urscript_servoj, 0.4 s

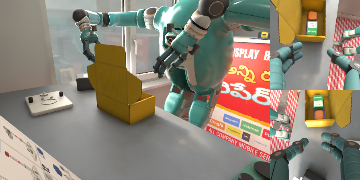R joints 71 81 -47 103 -61 72 -148, 468 -222 206, -4 56 -82, 100 4 -2, 27, tips 0 -23 146, 12 22 147, -12 21 147. L joints 61 75 -33 111 -72 73 -133, 455 184 208, 2 -58 -82, -100 -3 -1, 53, tips 0 35 146, 12 -35 147, -12 -35 147. Torso joints 437. Base. Camera 941 559 344, -64 -70 -32, -74 68 0
servoj([1.2363, 1.4190, -0.8282, 1.8005, -1.0680, 1.2582, -2.5765]) # right
rq_move(200) # right
set_thumb([0.000, -0.023, 0.146]) # right
set_index([0.012, 0.022, 0.147]) # right
set_middle([-0.012, 0.021, 0.147]) # right
servoj([1.0688, 1.3130, -0.5718, 1.9403, -1.2535, 1.2760, -2.3237]) # left
rq_move(148) # left
set_thumb([0.000, 0.035, 0.146]) # left
set_index([0.012, -0.035, 0.147]) # left
set_middle([-0.012, -0.035, 0.147]) # left
set_torso([0.437])
set_base([0.000, 0.000, 0.0000])

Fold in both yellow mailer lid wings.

servoj([1.3637, 1.2486, -0.8576, 1.5989, -1.1259, 1.3507, -2.5628]) # right
rq_move(199) # right
set_middle([-0.012, 0.022, 0.147]) # right
servoj([1.2287, 1.1696, -0.6282, 1.6860, -1.2835, 1.3870, -2.3910]) # left
rq_move(212) # left
set_thumb([0.000, 0.014, 0.142]) # left
set_index([0.012, -0.017, 0.145]) # left
set_middle([-0.012, -0.017, 0.145]) # left
